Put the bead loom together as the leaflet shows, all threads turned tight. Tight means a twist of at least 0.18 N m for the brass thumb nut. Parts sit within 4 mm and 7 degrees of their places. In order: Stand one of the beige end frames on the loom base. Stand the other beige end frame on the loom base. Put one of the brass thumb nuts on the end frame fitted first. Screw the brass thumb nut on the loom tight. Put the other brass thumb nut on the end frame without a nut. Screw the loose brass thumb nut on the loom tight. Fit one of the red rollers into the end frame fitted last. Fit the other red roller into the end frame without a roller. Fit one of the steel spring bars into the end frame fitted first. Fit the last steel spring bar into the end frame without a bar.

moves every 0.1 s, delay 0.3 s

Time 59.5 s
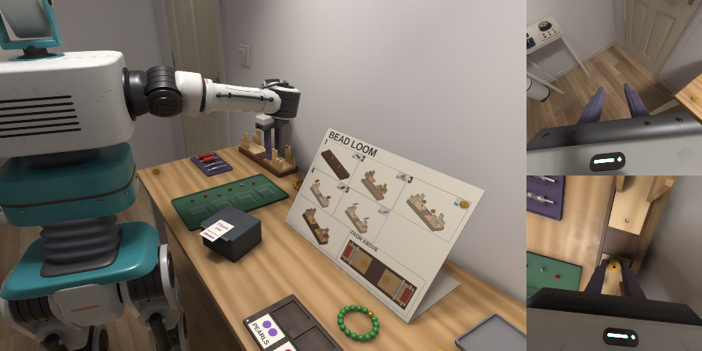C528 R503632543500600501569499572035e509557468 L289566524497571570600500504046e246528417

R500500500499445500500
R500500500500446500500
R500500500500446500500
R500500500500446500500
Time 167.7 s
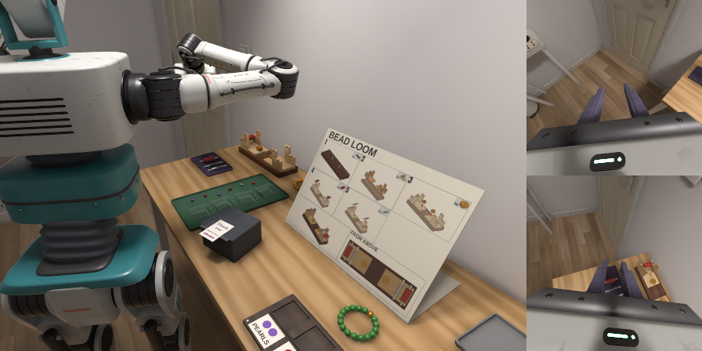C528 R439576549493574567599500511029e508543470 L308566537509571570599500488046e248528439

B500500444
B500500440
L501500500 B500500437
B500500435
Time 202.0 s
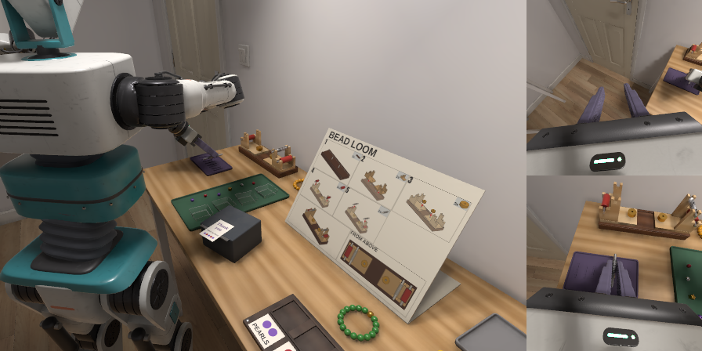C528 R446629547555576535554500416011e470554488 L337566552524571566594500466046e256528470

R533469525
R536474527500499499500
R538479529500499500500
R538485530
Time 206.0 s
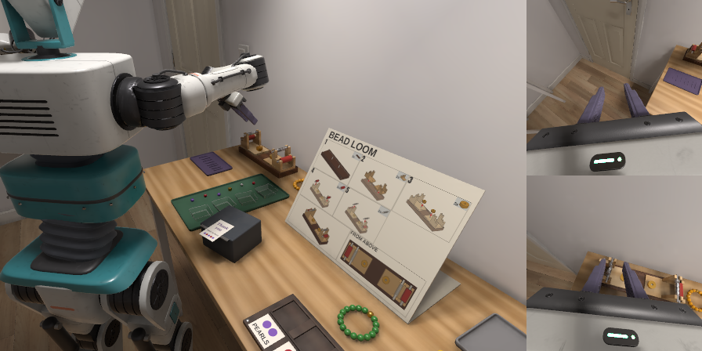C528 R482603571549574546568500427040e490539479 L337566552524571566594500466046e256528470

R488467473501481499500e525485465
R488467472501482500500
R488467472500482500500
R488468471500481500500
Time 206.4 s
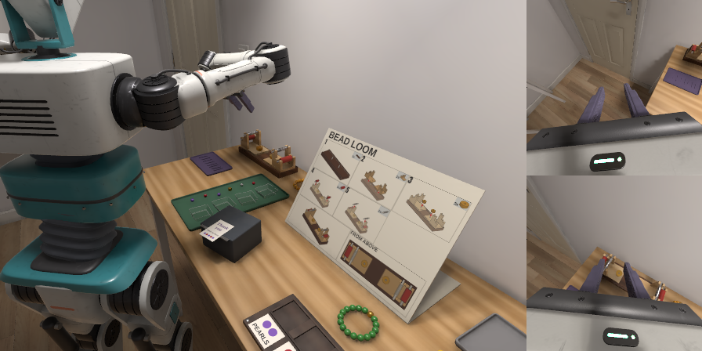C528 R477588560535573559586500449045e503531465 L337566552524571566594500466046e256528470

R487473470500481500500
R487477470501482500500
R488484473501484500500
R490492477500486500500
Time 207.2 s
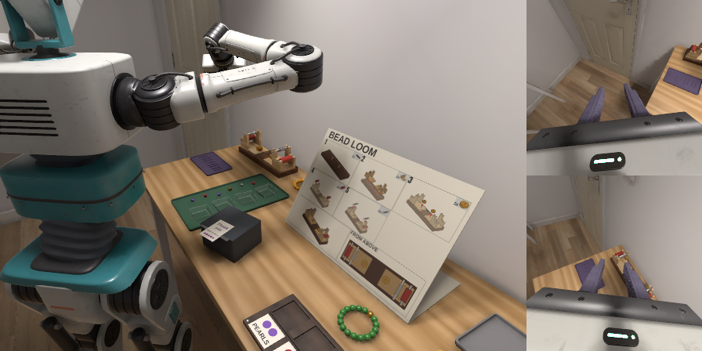C528 R467566535501571571600499500045e518530434 L337566552524571566594500466046e256528470

hold
hold
hold
hold
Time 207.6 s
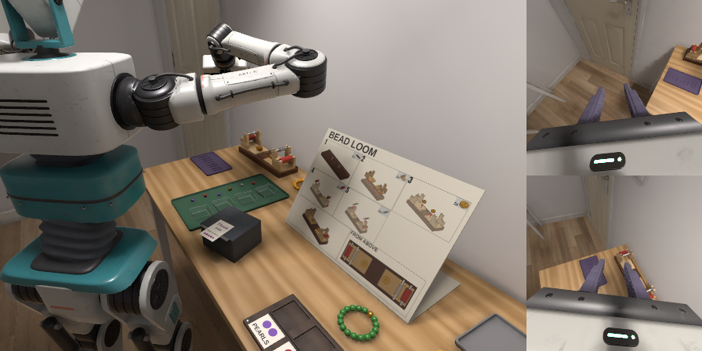C528 R466566533496571571600500505045e519531431 L337566552524571566594500466046e256528470

hold
hold
hold
hold
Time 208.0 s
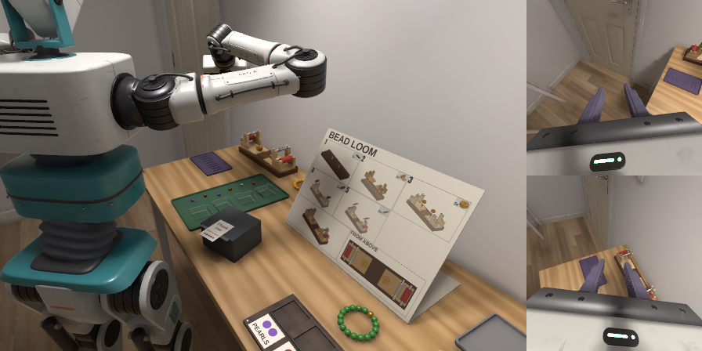C528 R466566533496571571600500505045e519531431 L337566552524571566594500466046e256528470

hold
hold
hold
hold
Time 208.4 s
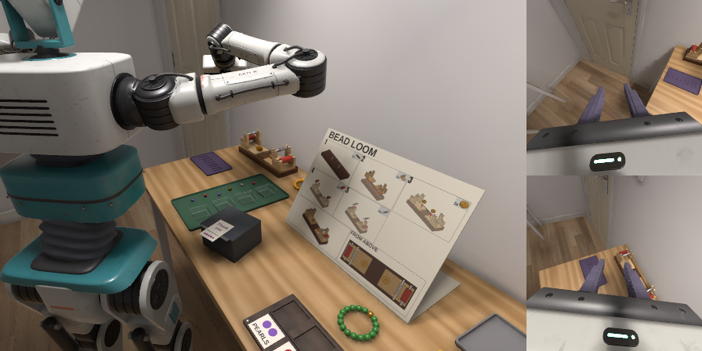C528 R466566533496571571600500505045e519531431 L337566552524571566594500466046e256528470

done
